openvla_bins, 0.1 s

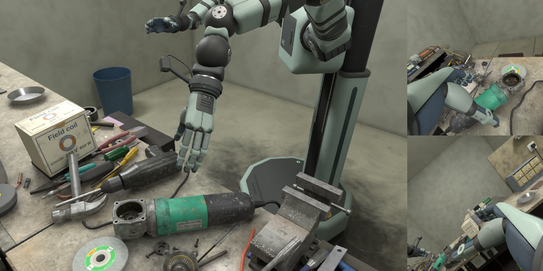R -147 -393 1112, 21 46 -86, -98 6 -21, 81, tips 13 -10 103, 18 89 104, 3 90 105, -11 90 102. L -45 28 603, -40 82 41, -17 -51 85, 81, tips 13 11 103, 18 -88 105, 3 -90 106, -10 -90 102. Camera 505, -1 -85 -53

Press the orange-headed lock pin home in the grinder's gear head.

done
